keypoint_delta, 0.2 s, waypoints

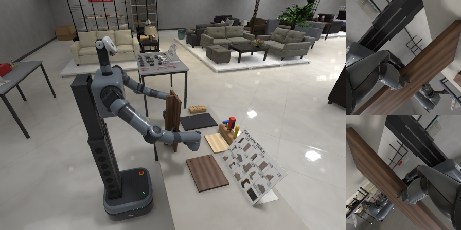R 14 873 1078, -9 -1 100, -99 9 -9, 12, tips 20 32 123, 25 61 125, 6 59 124, -13 55 120. L -37 874 1248, 36 -1 -93, 93 -7 36, 11, tips 19 -32 123, 25 -61 125, 6 -58 125, -13 -55 120. Base. Camera 1799, -1 56 83, 100 1 0

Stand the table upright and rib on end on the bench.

R500503500493499499516497502t503545474i498470486m500487493r500497498 L499504501490501496510500503t504455474i498529486m500515493r501505498 B500500500
